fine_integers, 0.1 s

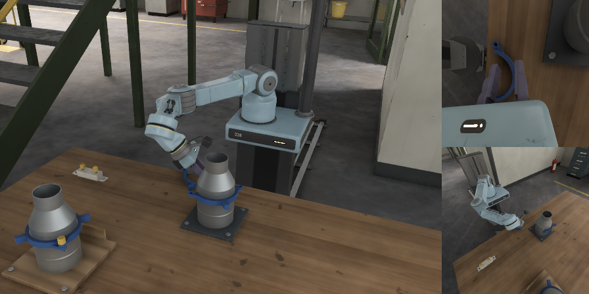R 695 4 58, -16 63 -76, 96 27 1, 26. Camera 1678 415 706, -83 -30 -46, -35 93 3
69536,438,5785,-15262,-20177,-5748,2608

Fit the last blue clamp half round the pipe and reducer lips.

69139,-715,4583,-14657,-20417,-5315,2607
